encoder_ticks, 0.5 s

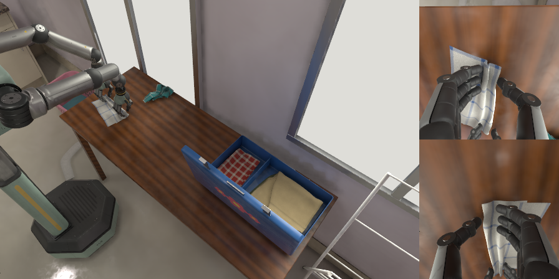R joints 77 -5 -128 45 -56 19 -29, 575 -35 28, -10 1 -99, -99 4 10, 29, tips 0 -23 145, 23 21 147, 0 24 147, -23 21 147. L joints 78 14 -121 59 -57 12 -39, 568 148 28, -11 -3 -99, 99 1 -11, 29, tips 0 24 145, 23 -21 147, 0 -23 147, -23 -21 147. Torso joints 852. Base. Camera 11 -1296 1452, 43 41 -80, 69 -72 0
2921,1995,597,2560,1407,2269,1713,29,0,-23,145,23,21,147,0,24,147,-23,21,147,2932,2203,668,2721,1398,2179,1602,29,0,24,145,23,-21,147,0,-23,147,-23,-21,147,852,0,0,2048

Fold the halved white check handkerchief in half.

2918,1987,592,2543,1407,2279,1708,35,0,-27,145,23,25,147,0,26,147,-23,26,147,2930,2191,664,2691,1398,2194,1590,40,0,30,145,23,-28,146,0,-28,147,-23,-28,147,852,0,0,2048
